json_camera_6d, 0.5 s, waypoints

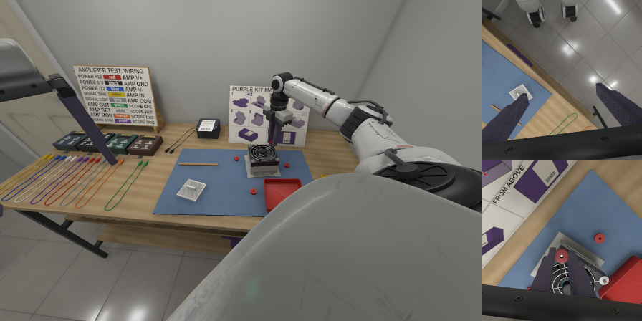R 147 -87 746, 0 73 68, 50 59 -63, 23. L -280 27 245, 0 73 68, -69 50 -53, 128. Base. Head -47 43. Camera 550, 0 -73 -68
{"right": {"position": [0.147, -0.087, 0.746], "rotation": [0.864, -0.344, 0.368, 0.503, 0.588, -0.633], "gripper": 0.023}, "left": {"position": [-0.280, 0.027, 0.245], "rotation": [0.727, 0.468, -0.502, -0.687, 0.495, -0.532], "gripper": 0.128}, "base": [0.000, 0.000, 0.000], "head": [-0.812, 0.749]}

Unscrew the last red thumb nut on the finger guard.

{"right": {"position": [0.146, -0.087, 0.746], "rotation": [0.039, -0.682, 0.730, 0.999, 0.025, -0.030], "gripper": 0.000}, "left": {"position": [-0.280, 0.027, 0.245], "rotation": [0.727, 0.468, -0.503, -0.687, 0.495, -0.532], "gripper": 0.128}, "base": [0.000, 0.000, 0.000], "head": [-0.812, 0.749]}
